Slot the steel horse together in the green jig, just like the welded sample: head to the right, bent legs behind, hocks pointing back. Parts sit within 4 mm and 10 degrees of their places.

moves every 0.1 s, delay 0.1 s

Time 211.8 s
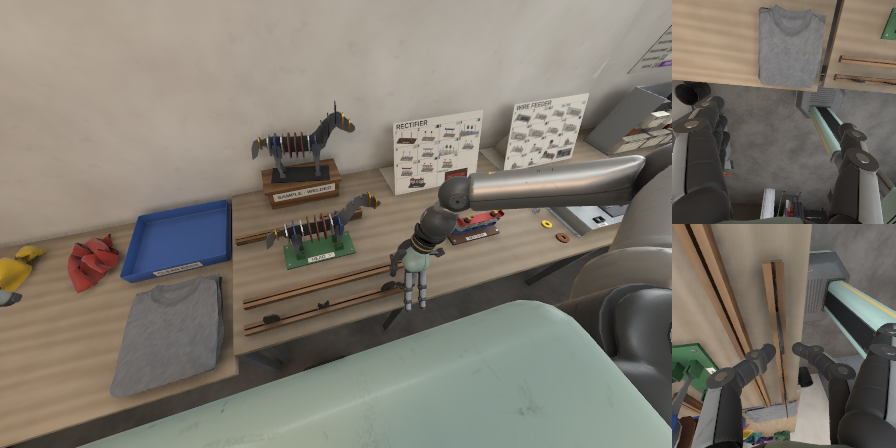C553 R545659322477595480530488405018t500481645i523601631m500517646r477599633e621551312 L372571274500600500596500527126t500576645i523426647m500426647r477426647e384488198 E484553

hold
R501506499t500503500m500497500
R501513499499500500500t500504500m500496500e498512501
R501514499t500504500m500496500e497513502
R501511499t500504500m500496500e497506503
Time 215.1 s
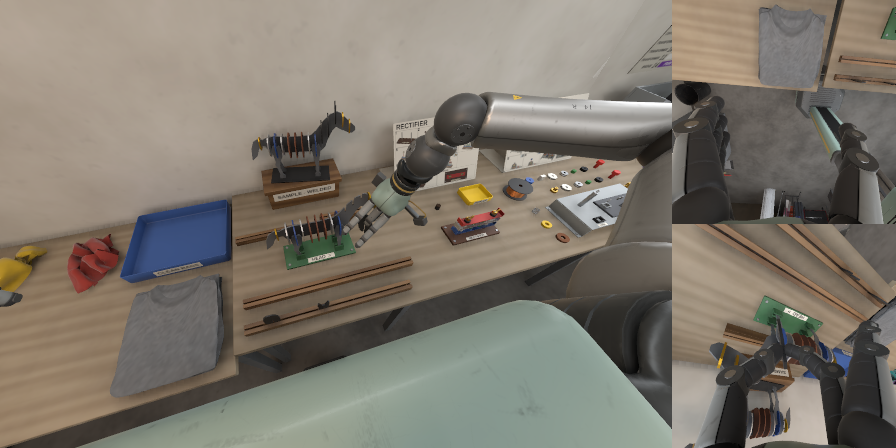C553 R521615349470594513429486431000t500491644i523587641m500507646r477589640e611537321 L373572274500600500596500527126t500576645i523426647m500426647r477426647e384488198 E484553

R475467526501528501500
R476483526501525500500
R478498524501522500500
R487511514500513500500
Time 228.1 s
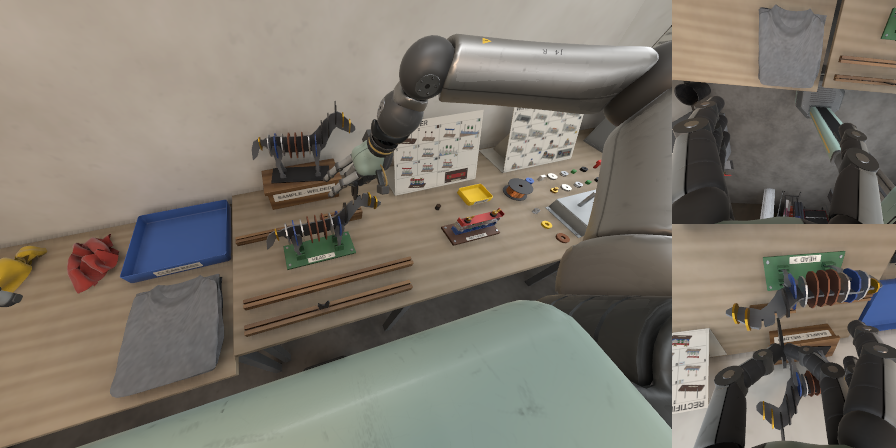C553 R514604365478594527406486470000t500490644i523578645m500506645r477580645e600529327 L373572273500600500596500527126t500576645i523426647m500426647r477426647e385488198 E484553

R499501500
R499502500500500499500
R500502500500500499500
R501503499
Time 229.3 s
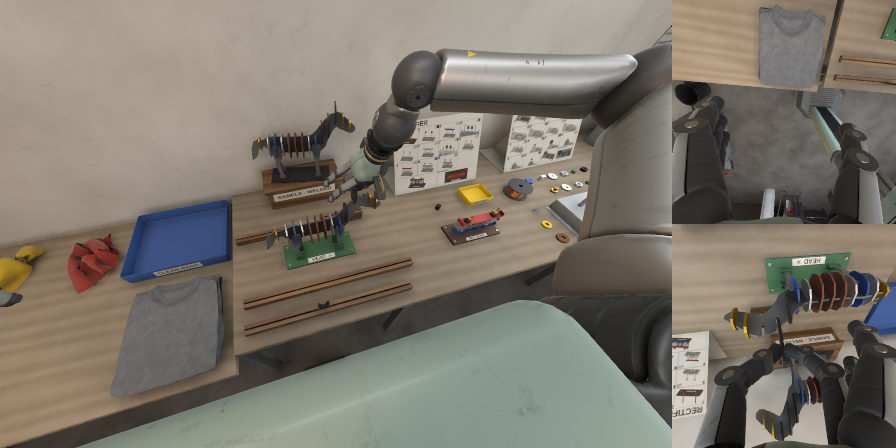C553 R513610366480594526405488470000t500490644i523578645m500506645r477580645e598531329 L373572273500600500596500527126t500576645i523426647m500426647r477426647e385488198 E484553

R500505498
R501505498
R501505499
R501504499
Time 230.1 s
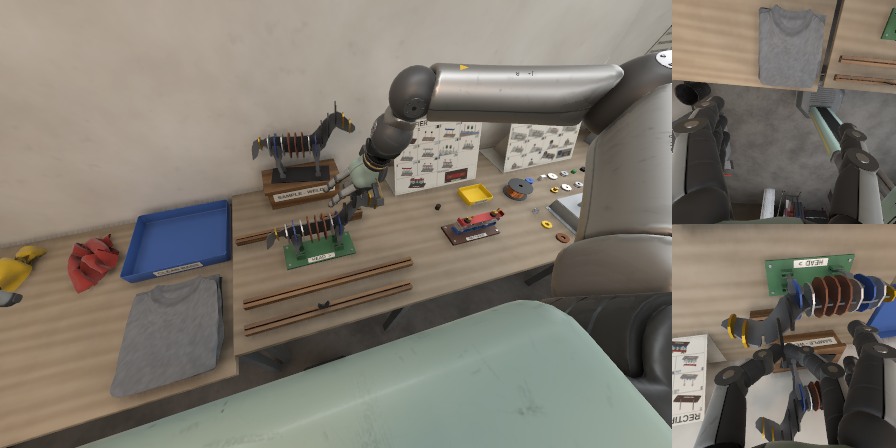C553 R513614366480594526405488470000t500490644i523578645m500506645r477580645e598534329 L373572273500600500596500527126t500576645i523426647m500426647r477426647e385488198 E484553

R501505499
R501504499
R501504499
R501505499
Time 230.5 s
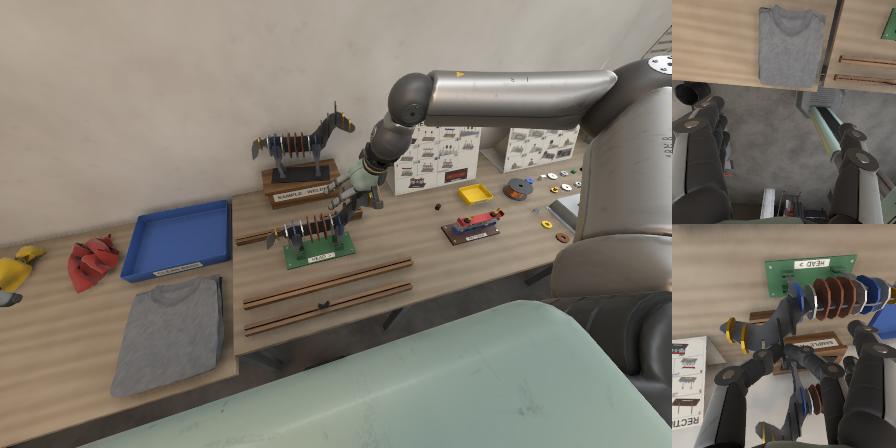C553 R513617366480594526405488470000t500490644i523578645m500506645r477580645e598535330 L373572273500600500596500527126t500576645i523426647m500426647r477426647e385488198 E484553

R501505499
R500505499
R500505499
R501505499
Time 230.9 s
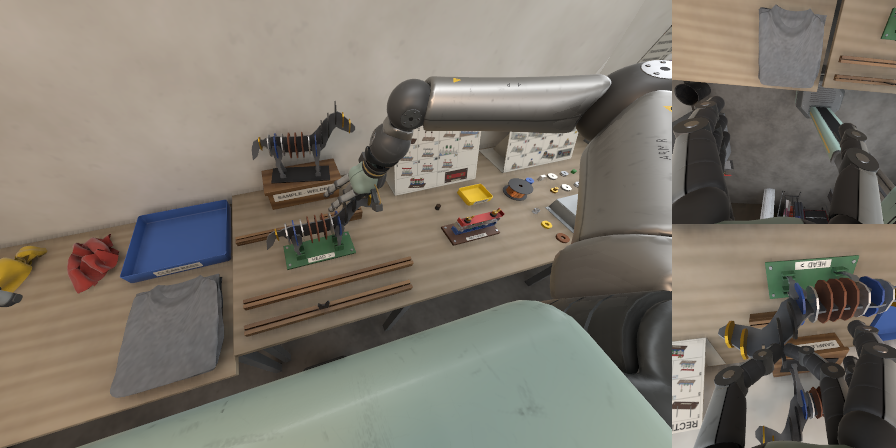C553 R513620366480594526405488470000t500490644i523578645m500506645r477580645e598537330 L373572273500600500596500527126t500576645i523426647m500426647r477426647e385488198 E484553

R501504499500500500500
R501504499
R501505498
R501505498
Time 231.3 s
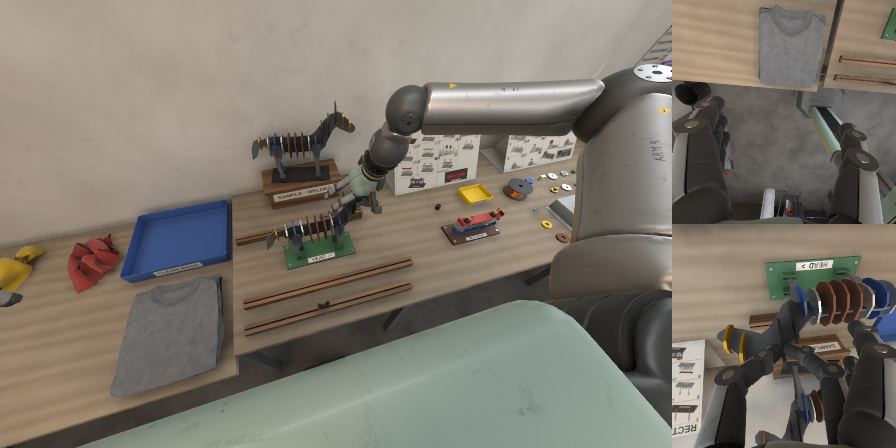C553 R513622366480594526405488470000t500490644i523578645m500506645r477580645e598538330 L373572273500600500596500527126t500576645i523426647m500426647r477426647e385488198 E484553

R501503499
hold
hold
R500500499t500512495m500485493r500499500
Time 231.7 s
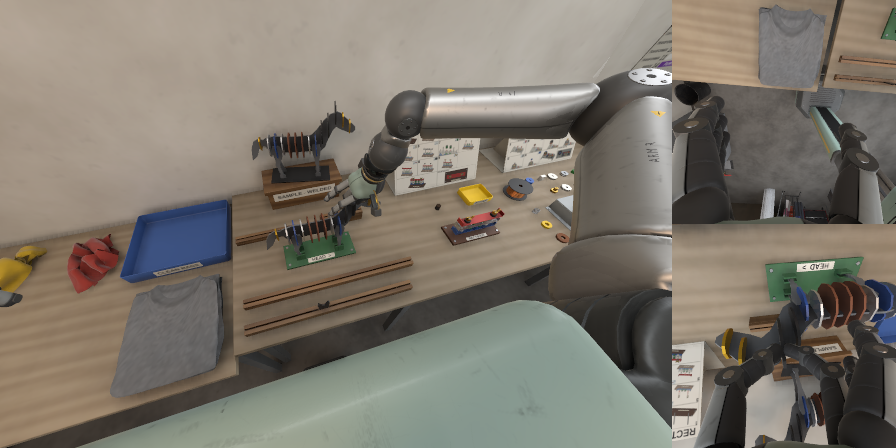C553 R513623366480594526405488470000t500490644i523578645m500506645r477580645e598538330 L373572273500600500596500527126t500576645i523426647m500426647r477426647e385488198 E484553

R500501499t500505498m500493497
R501501499t500499500m500499500r500501500
R501500499m500500499r500501500
Rt500499500m500500499
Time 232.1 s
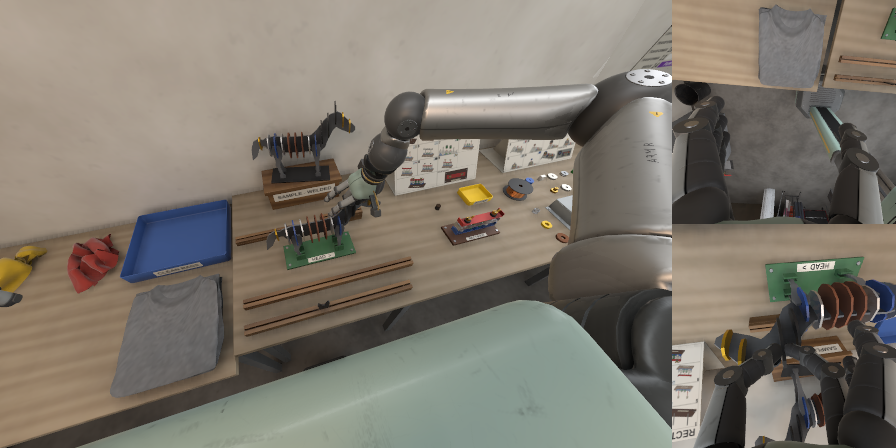C553 R513624366480594526405488470001t500489644i523578645m500508646r477580644e598539330 L373572273500600500596500527126t500576645i523426647m500426647r477426647e385488198 E484553

Rm500501499
R501498499t500498500i500502499m500502500r500501499
R501497499t500493500i500507497m500508500r500506497
R501495499t500492500i500513493m500508501r500513492
R500492498t500495501i500514492m500506501r500516490
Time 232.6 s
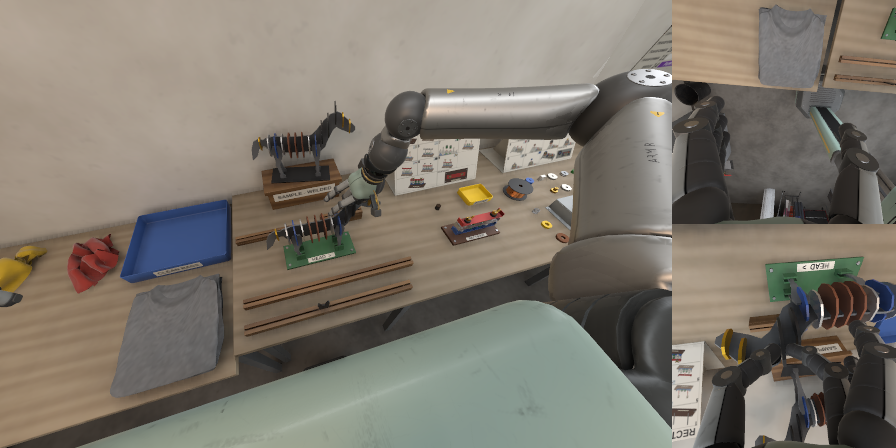C553 R513624366480594526405488470007t500486644i523580644m500511646r477582644e598539330 L373572273500600500596500527126t500576645i523426647m500426647r477426647e385488198 E484553

R499485494500496500500i500513491r500514490e501490498
R497482488500492500500i500511493r500510492
R494494476499484500500i500508494
R490511465499477500500i500506495
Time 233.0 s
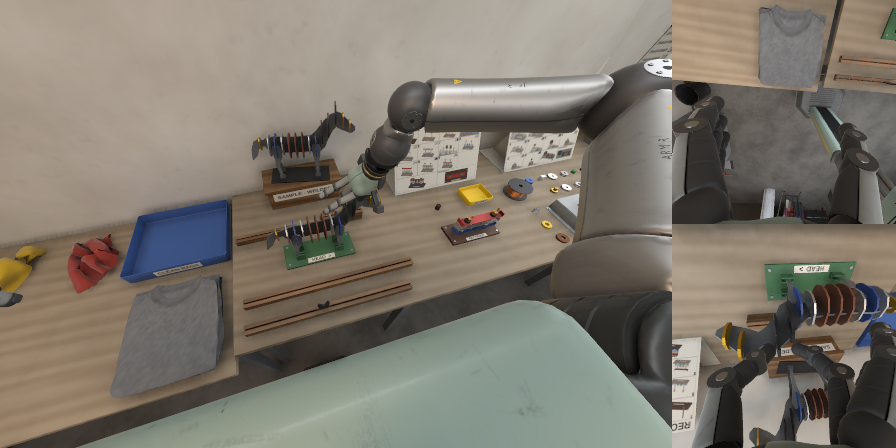C553 R513618363478594525407488464017t500481645i523596634m500516646r477598633e599535329 L373572273500600500596500527126t500576645i523426647m500426647r477426647e385488198 E484553

R489522463499474500500r500503498
R489527464499472499500
R489529465499472499500r500504496e494513505
R489528466499473500500e493511505
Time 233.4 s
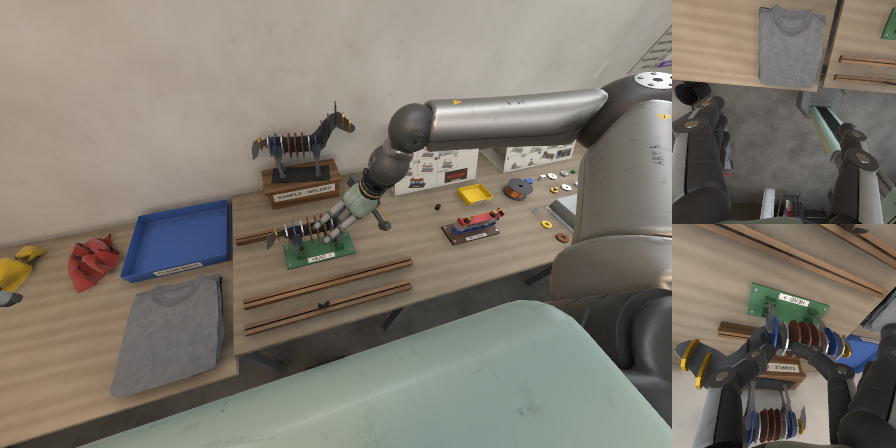C553 R508626348471595514427488433017t500481645i523602629m500516646r477600632e599540330 L373572274500600500596500527126t500576645i523426647m500426647r477426647e384488198 E484553

R489528466499473500500
R489528465500473499500
R489528465500473499500
R489529466499473499500
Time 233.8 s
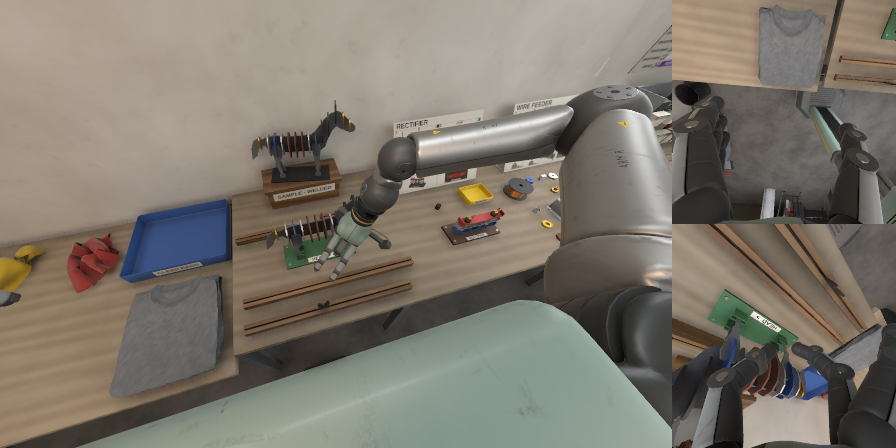C553 R502640331470595499465488407017t500481645i523602629m500516646r477602629e592547334 L373571274500600500596500527126t500576645i523426647m500426647r477426647e385488198 E484553

R489529467500473499500
R489529466500473500500e472514510
R490529466500473499500e470515510
R490527469500475499500e469515509
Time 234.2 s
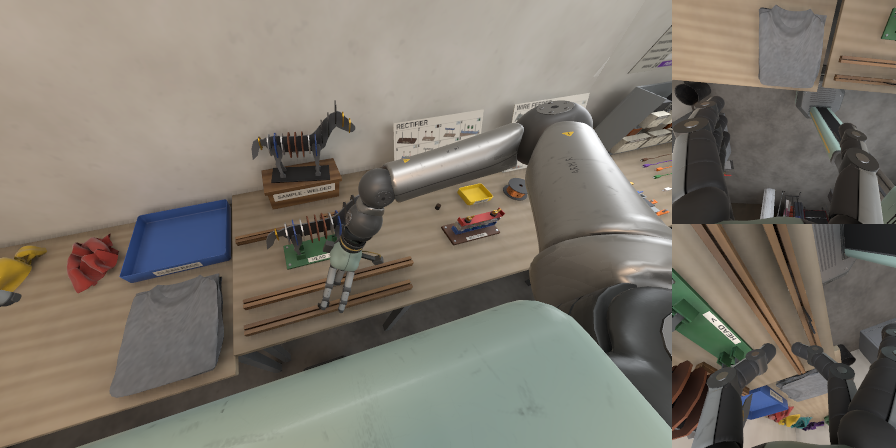C553 R497653317473596487504488401017t500481645i523602629m500516646r477602629e581554338 L373572274500600500596500527126t500576645i523426647m500426647r477426647e385488198 E484553

R492523474500480500500
R495517482500487500500
R499508491500494500500
hold
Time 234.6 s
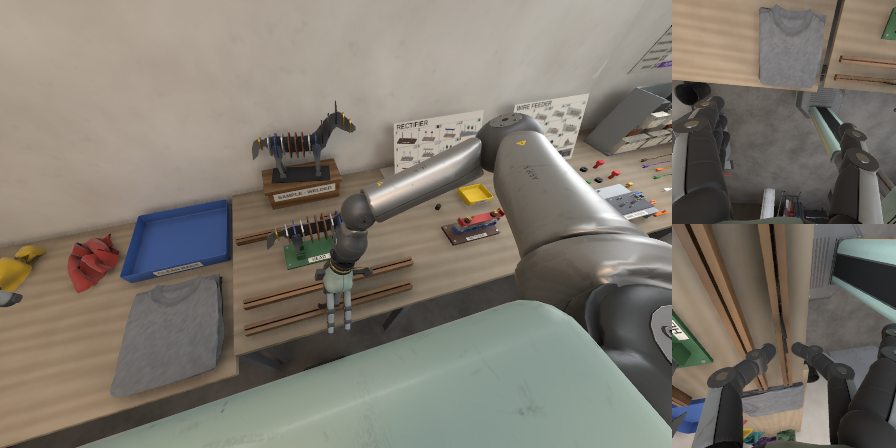C553 R494662307478596481530487405017t500481645i523602629m500516646r477602629e573559340 L373572273500600500596500527126t500576645i523426647m500426647r477426647e385488198 E484553

hold
hold
hold
R501509499t500504500m500497500
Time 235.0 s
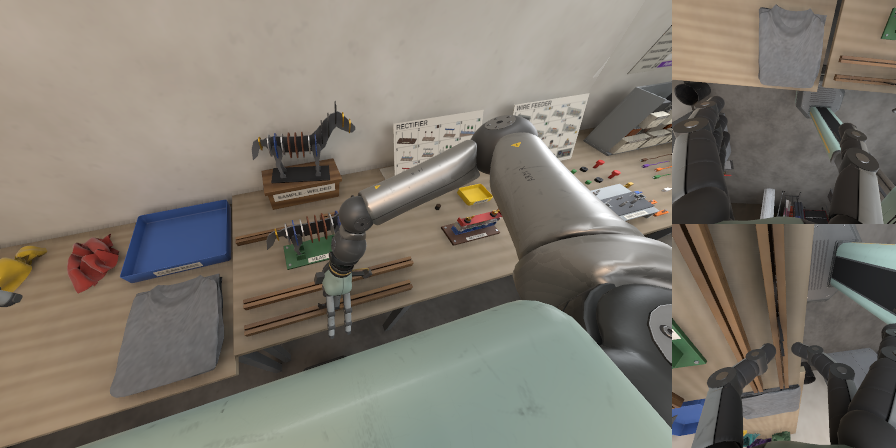C553 R494662307478596481530487405017t500481645i523602629m500516646r477602629e573559340 L373572273500600500596500527126t500576645i523426647m500426647r477426647e385488198 E484553

R501519499t500506500m500495500
R501520499
R501515499499500501500t500506500m500495500
R502509499t500506500m500495500
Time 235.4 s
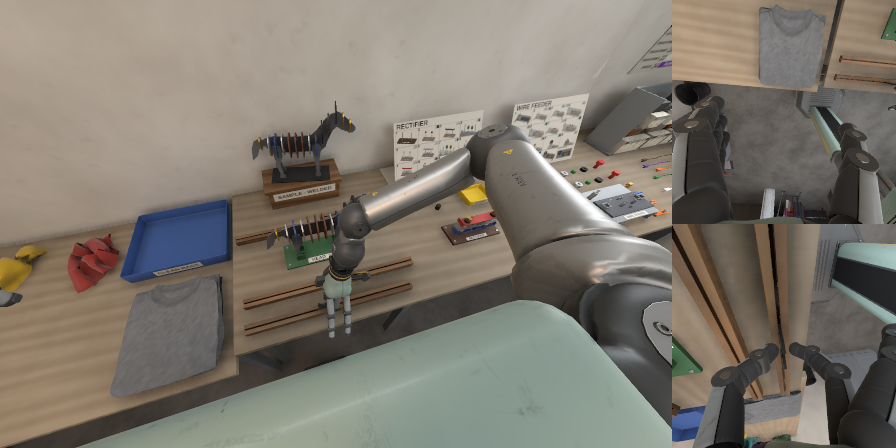C553 R494668307478596480530487405009t500486645i523602629m500513647r477602629e572563340 L373572274500600500596500527126t500576645i523426647m500426647r477426647e385488198 E484553

Rt500506500m500495500
Rt500506500m500495500
Rt500503498m500495498
Rt500508496i500497503m500487493r500497503
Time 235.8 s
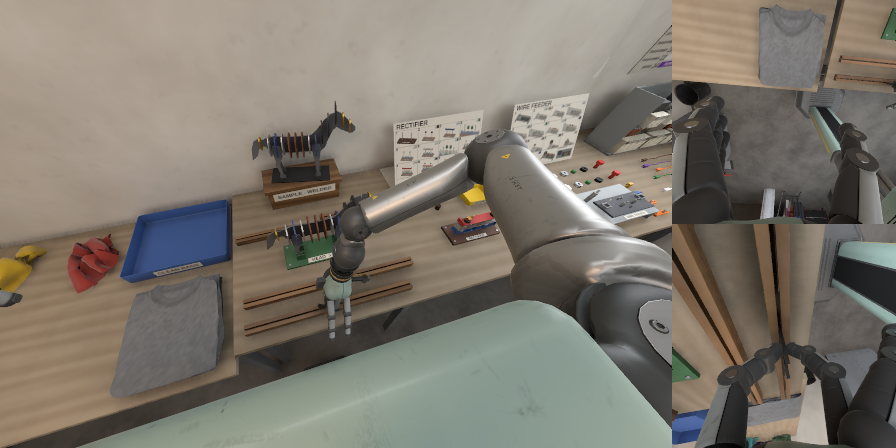C553 R494671307478595480530487406001t500491646i523602629m500509648r477602629e572565339 L373572273500600500596500527126t500576645i523426647m500426647r477426647e385488198 E484553

Rt500513493i500495505m500479488r500494505
Rt500514492i500494505m500478488r500494505
Rt500515493i500494505r500494505
Rt500514493i500494505r500494505
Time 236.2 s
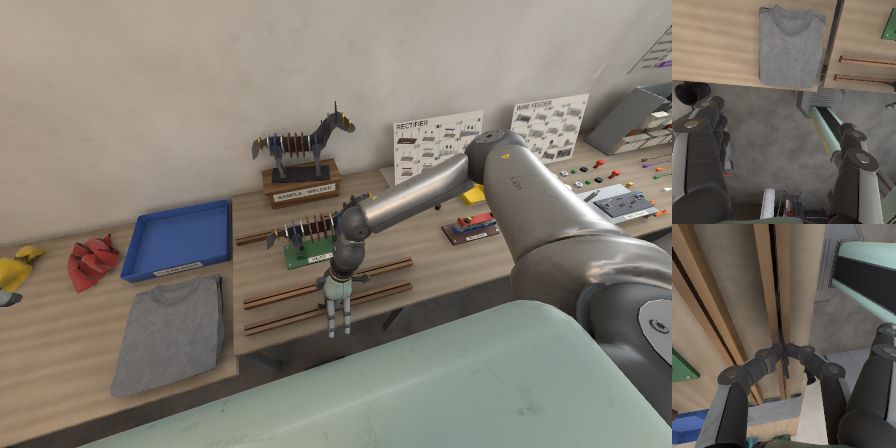C553 R494671307478595480530487406000t500492644i523597634m500508646r477597634e572565339 L373572273500600500596500527126t500576645i523426647m500426647r477426647e385488198 E484553

R501497499i500493505r500493505
R500494499i500493505r500493504
R500490499r500493504
R501485501500501500500i500496503r500493504
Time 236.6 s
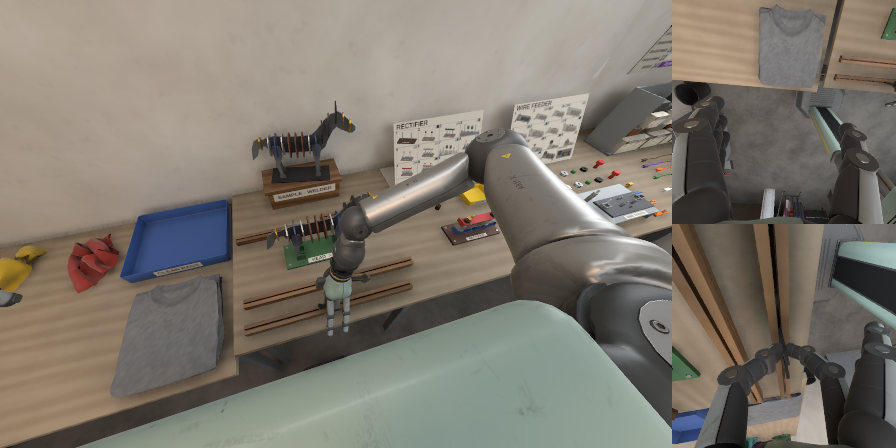C553 R494670307478595480530487406000t500492644i523590639m500508646r477590639e573564339 L373572273500600500596500527126t500576645i523426647m500426647r477426647e385488198 E484553

R505476508500507500500r500493504
R509468515500514500500i500499500r500493504
R512462524500521500500e529474495
R515459530500526500500e533472492
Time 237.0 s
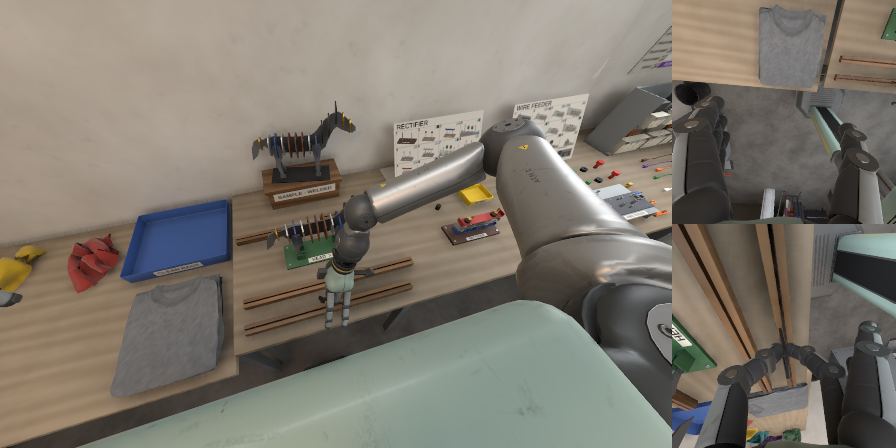C553 R495660310476595482520487403000t500492644i523587641m500508646r477582643e578558339 L373572273500600500596500527126t500576645i523426647m500426647r477426647e385488198 E484553

R516459533500528501500e534476489
R516460534500528501500e531478487 Le500499502
R516460534500527500500
R516460534500528500500
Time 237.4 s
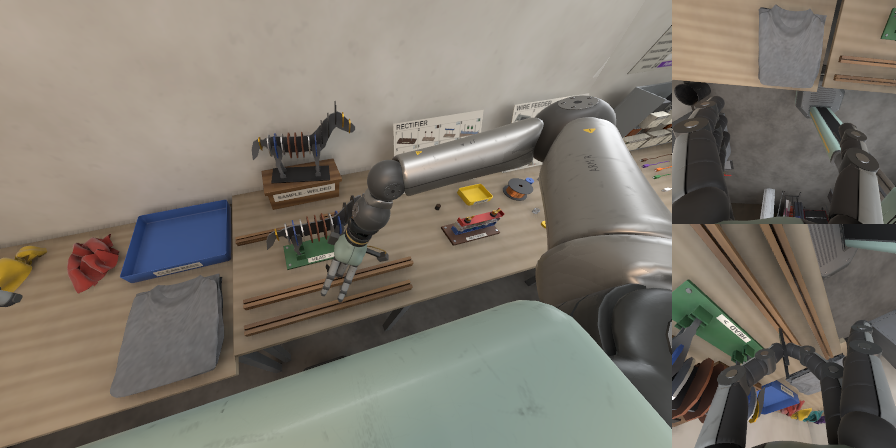C553 R502641327470595495475487404000t500492644i523583644m500508646r477579645e595545333 L373572273500600500596500527126t500576645i523426647m500426647r477426647e385488198 E484553

R516461534500528500500
R516460535500528500500
R516460534500528501500
R516461534500528501500e509481491
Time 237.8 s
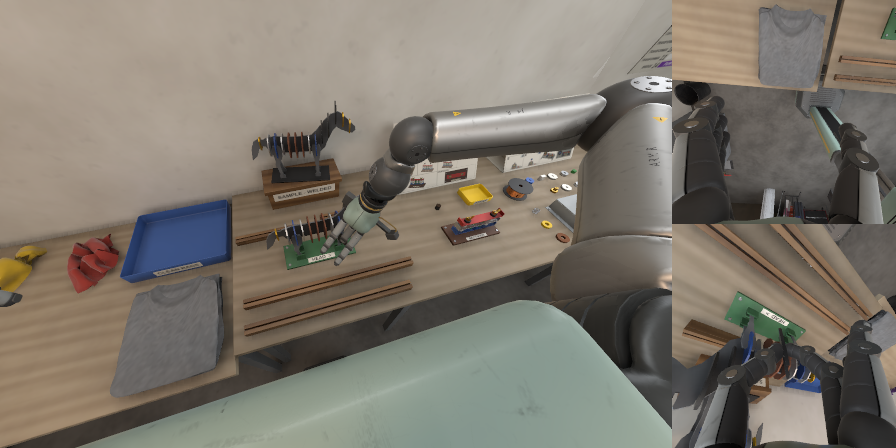C553 R509624342470595507438487423000t500492644i523583644m500508646r477579645e602538327 L373572274500600500596500527126t500576645i523426647m500426647r477426647e385488198 E484553

R516461536500528500500
R516463536500527499500
R516469537501526500500
R515477535501523500500e496485499
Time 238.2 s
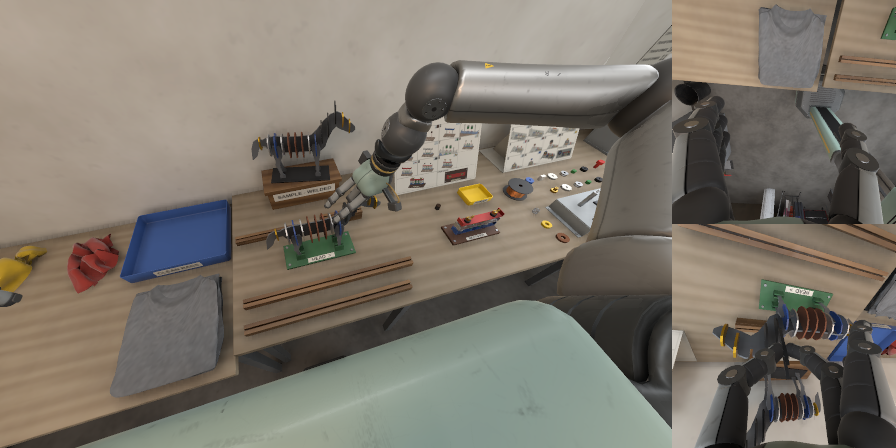C553 R515608359475595519412486454000t500492644i523583644m500508646r477579645e603531325 L373572274500600500596500527126t500576645i523426647m500426647r477426647e385488198 E484553

R511494523500514500500e495487500
R506506511e496495501
R503508503
hold
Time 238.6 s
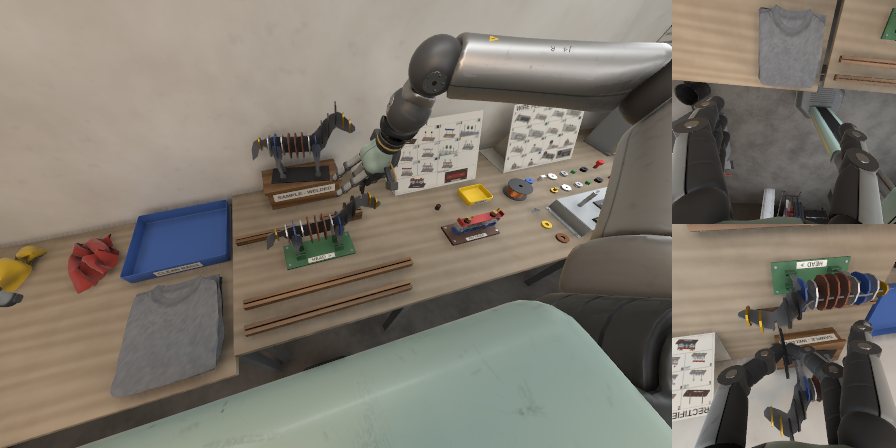C553 R519607367479595522405486470000t500492644i523583644m500508646r477579645e603528325 L373572273500600500596500527126t500576645i523426647m500426647r477426647e385488198 E484553

hold
R501500498
hold
hold
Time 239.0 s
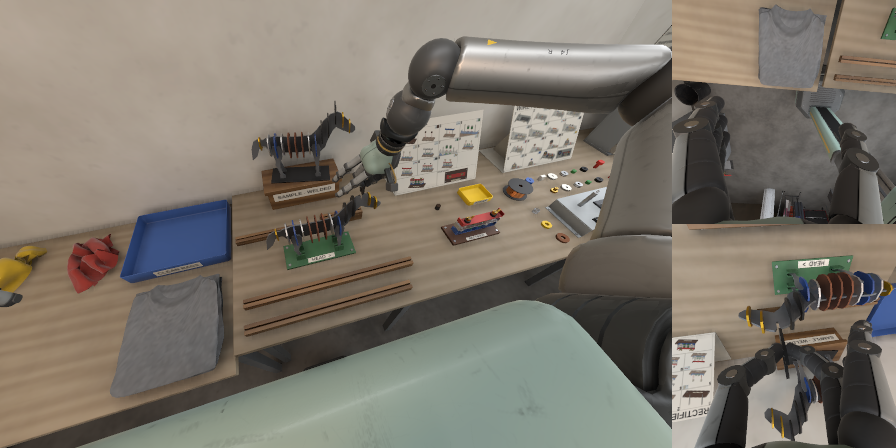C553 R519607368479595523406486470000t500492644i523583644m500508646r477579645e603528325 L373572273500600500596500527126t500576645i523426647m500426647r477426647e385488198 E484553

hold
R500500498
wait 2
R501499499
hold
R501500499
R501501499
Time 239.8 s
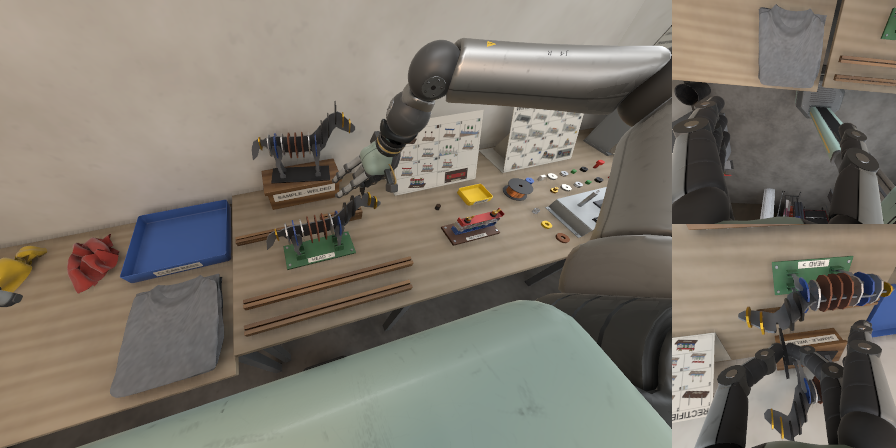C553 R519607368479595523406486470000t500492644i523583644m500508646r477579645e603528325 L373572273500600500596500527126t500576645i523426647m500426647r477426647e385488198 E484553

R501502500501499500500
hold
R502502499
R502503499
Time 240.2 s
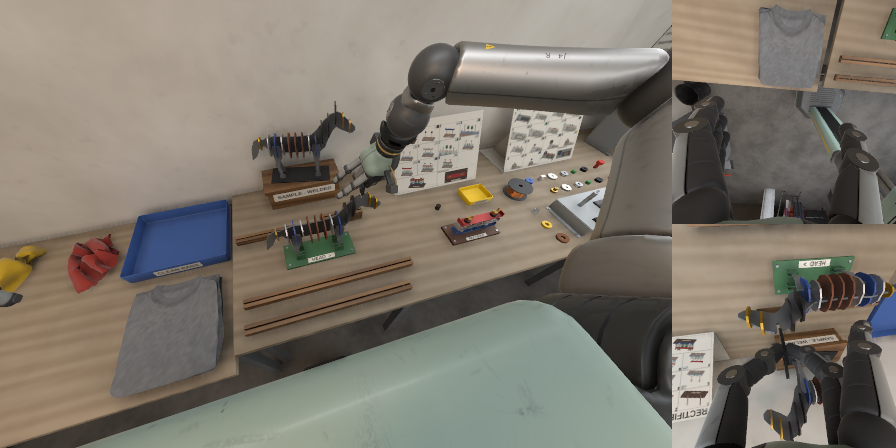C553 R519608368479595523406486469000t500492644i523583644m500508646r477579645e603529325 L373572273500600500596500527126t500576645i523426647m500426647r477426647e385488198 E484553

R501505499
R500505499
R500505499
R501505499
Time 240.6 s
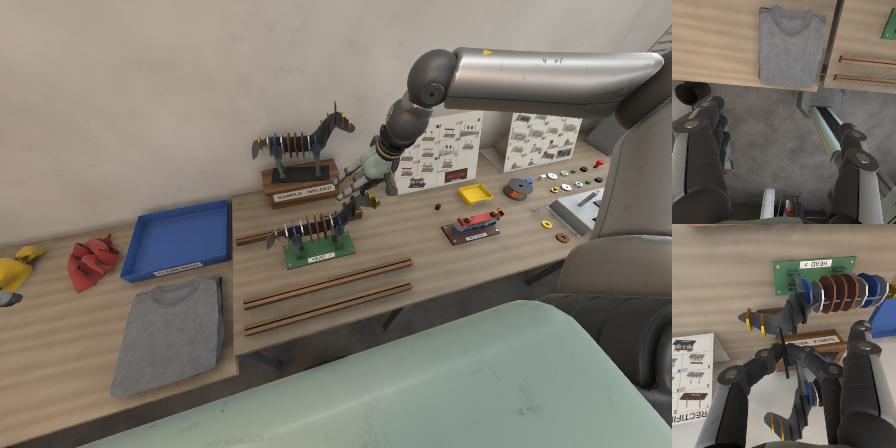C553 R520610368479595523406487469000t500492644i523583644m500508646r477579645e603530325 L373572273500600500596500527126t500576645i523426647m500426647r477426647e385488198 E484553

R501505499
R501505499
R501504499
R501504499
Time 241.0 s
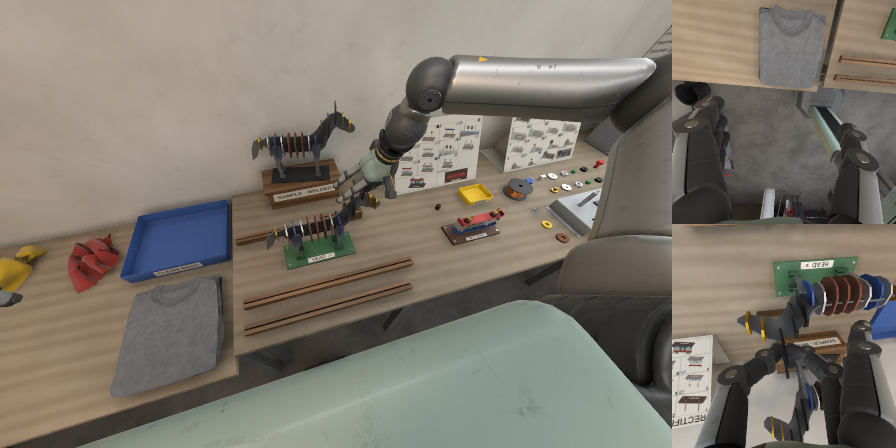C553 R520613368479595523406486469000t500492644i523583644m500508646r477579645e603531326 L373572273500600500596500527126t500576645i523426647m500426647r477426647e385488198 E484553

R500505499
R500505499
R501505499
R501505499
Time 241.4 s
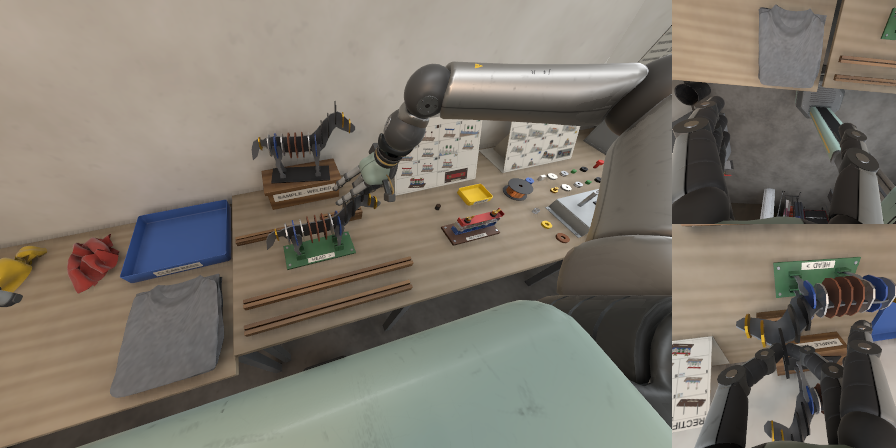C553 R520615368479595523406487469000t500492644i523583644m500508646r477579645e603533326 L373572273500600500596500527126t500576645i523426647m500426647r477426647e385488198 E484553

R501505499
R500503499
hold
hold
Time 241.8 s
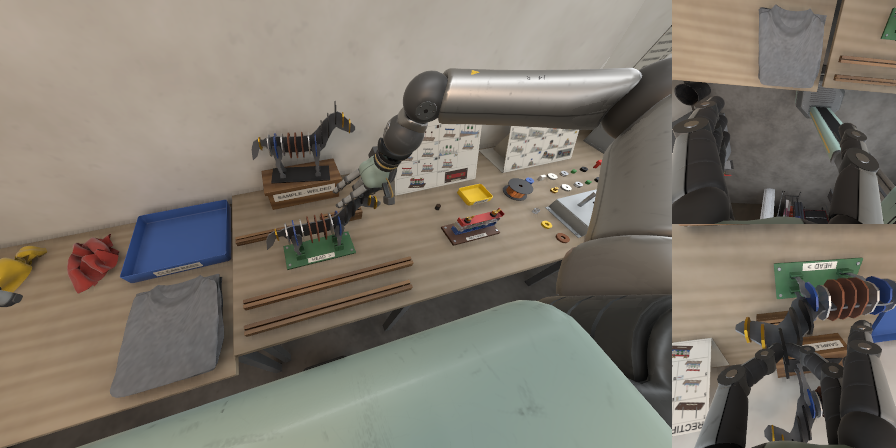C553 R520617368479595523406486469000t500492644i523583644m500508646r477579645e603533326 L373572273500600500596500527126t500576645i523426647m500426647r477426647e385488198 E484553

R501501499t500511495i500505497m500481491
R501502499t500505498i500502499m500492497
R501502499t500499500i500500501m500500501
Rm500501500
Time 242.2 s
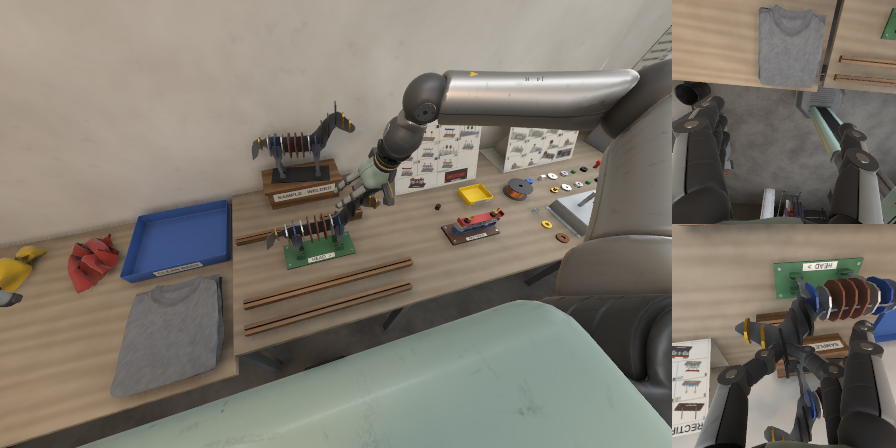C553 R520618368479595523406486469000t500491645i523584643m500508647r477579645e603534326 L373572273500600500596500527126t500576645i523426647m500426647r477426647e385488198 E484553

Rt500499500
Ri500501500m500500499
R500498499t500497500i500506497m500502499r500505497
R500497499t500493500i500508495m500506500r500510495
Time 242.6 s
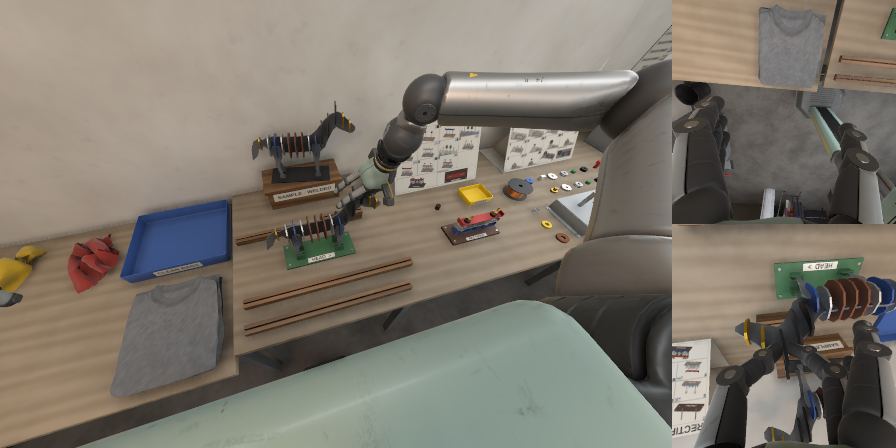C553 R520618368479595523406486469003t500490645i523583643m500510647r477579645e603534326 L373572274500600500596500527126t500576645i523426647m500426647r477426647e385488198 E484553

R501495499t500489500i500510493m500510500r500514492
R501492498t500488500i500509494m500511500r500513492
R501483498t500488500i500509493m500511500r500511492
R504475497t500488500i500509493m500511500r500508493e502487495
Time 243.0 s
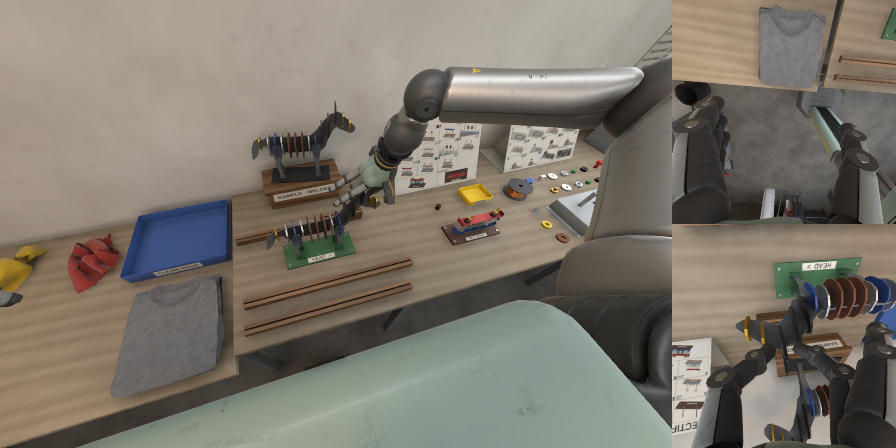C553 R520614368479595523406486469026t500478645i523595636m500522646r477596635e603532326 L373572273500600500596500527126t500576645i523426647m500426647r477426647e385488198 E484553

R521476489497497497500t500488500i500507494m500512500r500506494
R538482480494494495500t500488500m500512500r500504496
R547489476493493494500t500487500m500512500e523491478
R550493475492493493500t500487500i500503497m500512500r500502499e521484476
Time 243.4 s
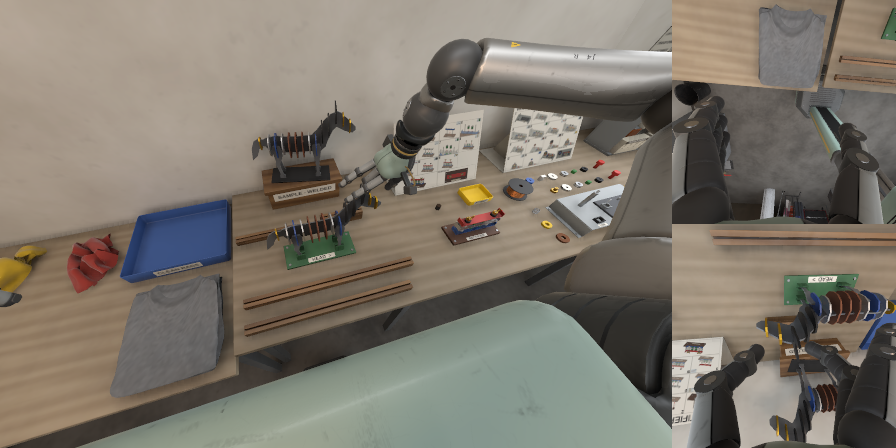C553 R531607362482597517407489464050t500466645i523600631m500534647r477601630e609529321 L373572273500600500596500527126t500576645i523426647m500426647r477426647e385488198 E484553

R550495475492492492500t500487500m500512500e520489477
R549497475493492492500t500487500m500512500e518494478
R547498476493493492500t500487500m500512500e517499480
R542498478494494492500t500488500m500511500e513498483
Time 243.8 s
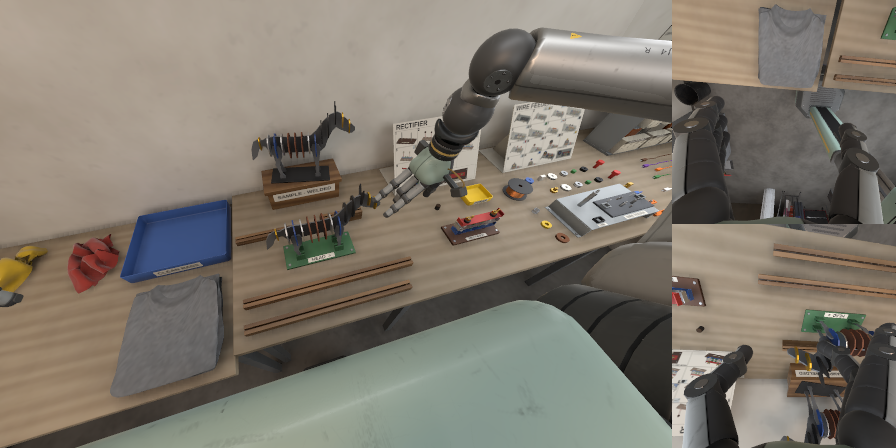C553 R554605351492600504411495454083t500450645i523600631m500550647r477603629e620526308 L372572274500600500596500527126t500576645i523426647m500426647r477426647e384488198 E484553

R534498482495495493500t500487500m500511500e508492486
R525498486496496495500t500489500m500511500e504489489
R514499491t500487500m500512500e501490493
Rt500489500m500511500e498495499
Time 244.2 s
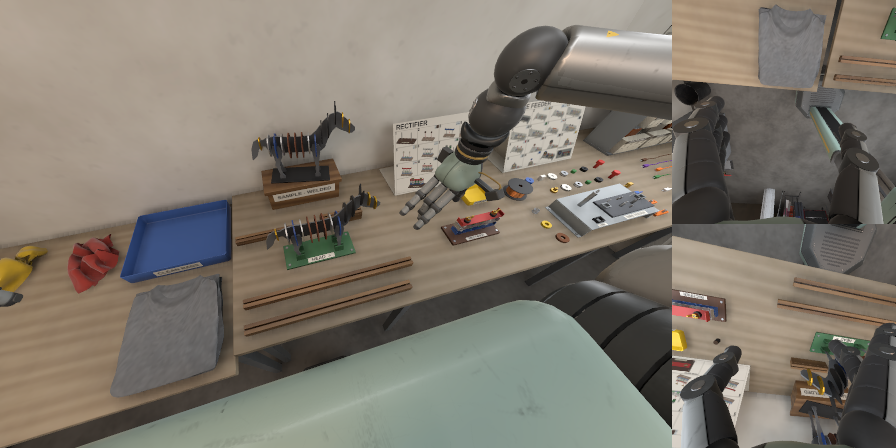C553 R565605345499600499414498449111t500436646i523600631m500564647r477603629e623523302 L372572274500600500596500527126t500576645i523426647m500426647r477426647e384488199 E484553

R500499499500500499500t500489499m500510499
hold
Rt500495499m500502500
hold
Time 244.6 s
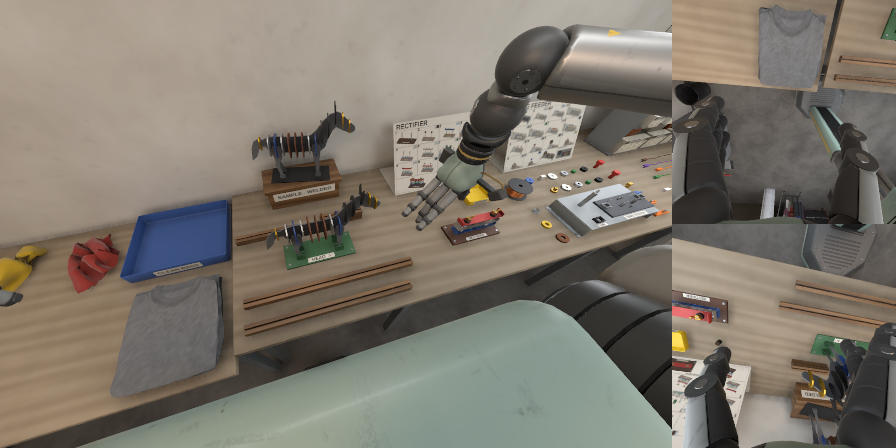C553 R565604345499600499414499449126t500426645i523600631m500574646r477603629e623522302 L372572274500600500596500527126t500576645i523426647m500426647r477426647e384488198 E484553

hold
hold
hold
hold
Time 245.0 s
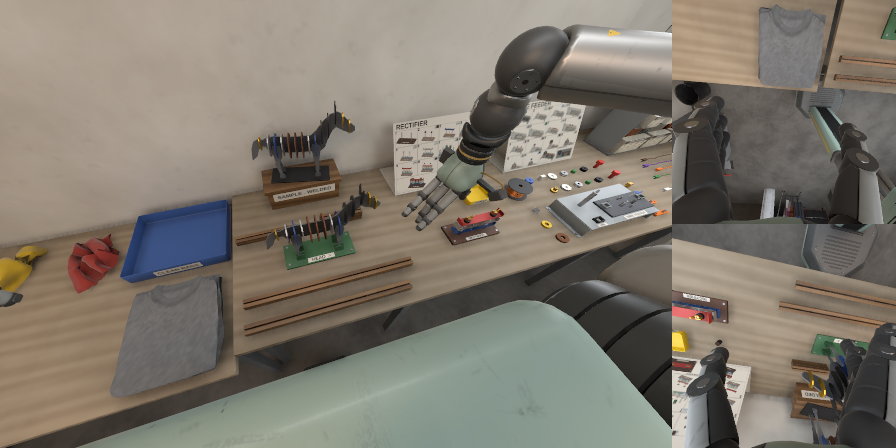C553 R565604345499600499414499449126t500424644i523600631m500574647r477603629e623522303 L372572274500600500596500527126t500576645i523426647m500426647r477426647e384488198 E484553

hold
hold
hold
hold
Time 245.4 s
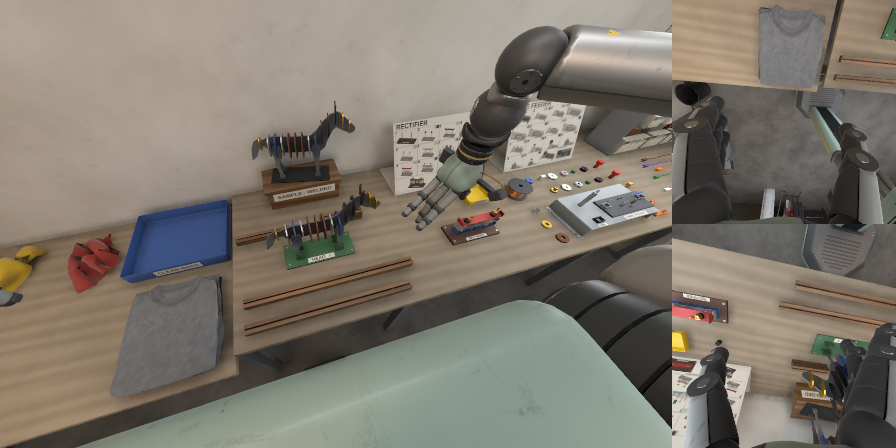C553 R565604345499600499414499449126t500424644i523600631m500574647r477603629e623522302 L372572274500600500596500527126t500576645i523426647m500426647r477426647e384488198 E484553

hold
hold
hold
hold
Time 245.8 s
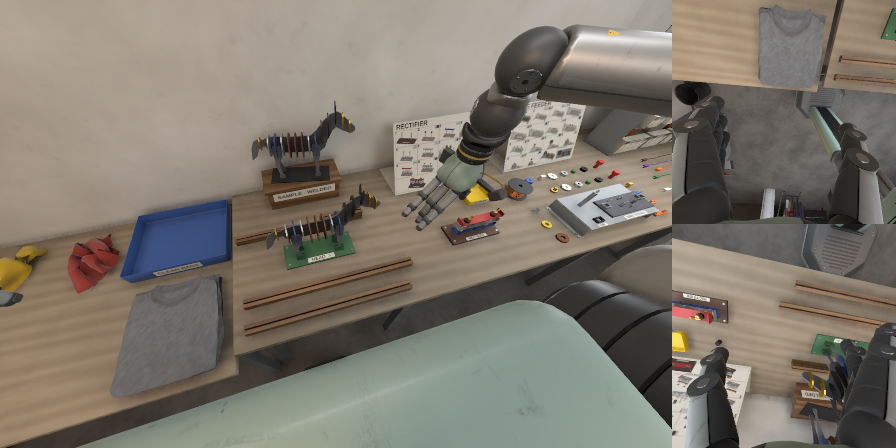C553 R565604345499600499414499449126t500424644i523600631m500574647r477603629e623522302 L372572274500600500596500527126t500576645i523426647m500426647r477426647e384488198 E484553

done
